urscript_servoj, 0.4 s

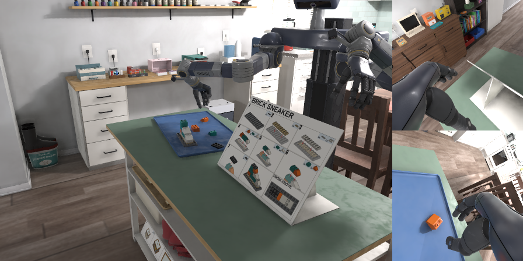R joints -13 86 93 78 -123 -101 88, 357 -411 106, -9 21 -97, -94 -35 1, 39, tips 15 20 124, 23 74 125, 6 74 125, -10 40 66, -21 39 60. L joints 76 87 -49 117 62 -108 86, 440 369 315, 34 -17 -93, -56 -83 -5, 96, tips 15 12 123, 21 -106 124, 4 -106 125, -13 -107 122, -28 -104 102. Torso joints 530. Base. Camera 1365 814 569, -58 -73 -36, -78 62 -1
servoj([-0.2274, 1.4928, 1.6179, 1.3631, -2.1482, -1.7546, 1.5308]) # right
rq_move(151) # right
set_thumb([0.015, 0.020, 0.124]) # right
set_index([0.023, 0.074, 0.125]) # right
set_middle([0.006, 0.074, 0.125]) # right
set_ring([-0.010, 0.040, 0.066]) # right
set_little([-0.021, 0.039, 0.060]) # right
servoj([1.3235, 1.5107, -0.8602, 2.0386, 1.0760, -1.8789, 1.5083]) # left
rq_move(0) # left
set_thumb([0.015, 0.012, 0.123]) # left
set_index([0.021, -0.106, 0.124]) # left
set_middle([0.004, -0.106, 0.125]) # left
set_ring([-0.013, -0.107, 0.122]) # left
set_little([-0.028, -0.104, 0.102]) # left
set_torso([0.530])
set_base([0.000, 0.000, 0.0000])

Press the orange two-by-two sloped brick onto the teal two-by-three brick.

servoj([-0.0640, 1.4145, 1.7220, 1.2770, -2.0450, -1.7899, 1.6900]) # right
rq_move(152) # right
set_index([0.023, 0.075, 0.125]) # right
set_middle([0.007, 0.074, 0.125]) # right
servoj([1.3235, 1.5114, -0.8589, 2.0367, 1.0769, -1.8791, 1.5065]) # left
set_base([0.000, 0.000, 0.0001])
